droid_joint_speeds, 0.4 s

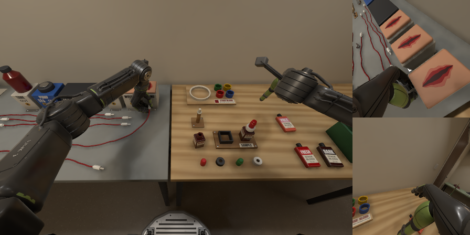R joints 71 66 -70 119 24 -92 104, 538 -368 224, 46 -9 -88, 56 -74 36, 96, tips 15 -12 123, 21 106 124, 4 106 125, -13 107 122, -28 104 102. L joints 72 16 -73 55 58 -92 125, 618 139 46, 6 -44 -89, -4 -90 44, 8, tips 15 -34 124, 22 -57 127, 4 -57 127, -14 -51 123, -28 -50 109. Torso joints 460. Base. Head 0 50. Camera 100 -1 574, 64 0 -77, 0 -100 0

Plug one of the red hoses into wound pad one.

[0.00, -0.01, 0.00, -0.01, 0.00, 0.00, 0.00, 0.00, 0.000, 0.000, 0.000, 0.000, 0.000, 0.000, 0.000, 0.000, 0.000, 0.000, 0.000, 0.000, 0.000, 0.000, 0.000, 0.06, -0.17, 0.01, -0.36, 0.01, 0.00, -0.07, 1.00, 0.001, -0.005, -0.006, 0.000, 0.003, -0.003, 0.000, 0.002, -0.001, 0.005, 0.015, -0.008, 0.000, 0.000, 0.000, 0.000, 0.000, 0.000, 0.000, 0.00, 0.00]
